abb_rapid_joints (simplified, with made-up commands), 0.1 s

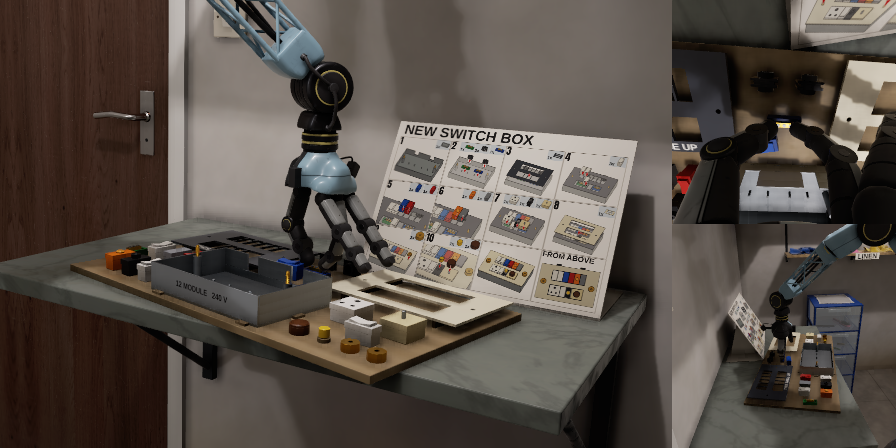R joints 13 56 -18 81 20 46 65, 778 -329 51, 0 -1 -100, -21 -98 1, 15, tips 0 -20 176, 30 124 157, 0 18 178, -30 124 157. Torso joints 528. Camera -355 -970 374, 86 46 -20, 48 -88 4
MoveAbsJ [13.2,55.8,-18.2,80.6,20.0,46.3,64.5], v10, fine, tool0;
g_MoveTo 14.8;
Set_thumb [0.0,-20.5,175.9];
Set_index [30.3,124.5,157.2];
Set_middle [0.0,17.6,178.0];
Set_ring [-30.3,124.5,157.2];
Set_torso [528.1];

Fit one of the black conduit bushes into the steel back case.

MoveAbsJ [13.7,56.0,-18.1,80.4,20.1,46.3,64.1], v30, fine, tool0;
Set_thumb [0.0,-21.0,175.9];
Set_index [30.3,125.0,156.9];
Set_middle [0.0,17.5,178.1];
Set_ring [-30.3,125.0,157.0];
